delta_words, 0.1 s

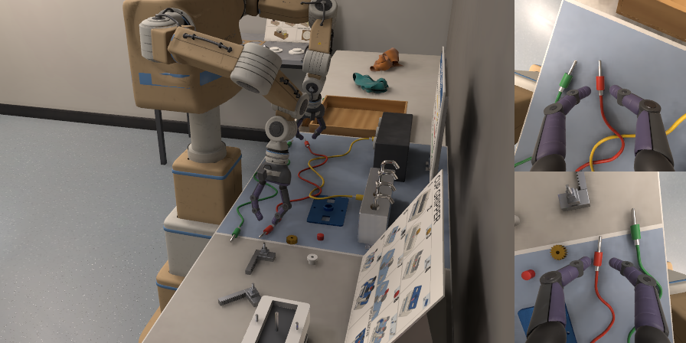R 11 742 1175, -17 95 -28, -87 -1 50, 27, tips 0 -22 146, 0 21 147. L 161 741 1699, -4 94 34, 99 0 12, 28, tips 0 23 146, 0 -22 147. Base. Camera 1647, -1 46 89, 100 2 0

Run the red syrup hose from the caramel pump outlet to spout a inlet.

R right 0 tipaway 0 open 1i500501500 L right 1 down 1 tipaway 0 open 1t500500500i500500500
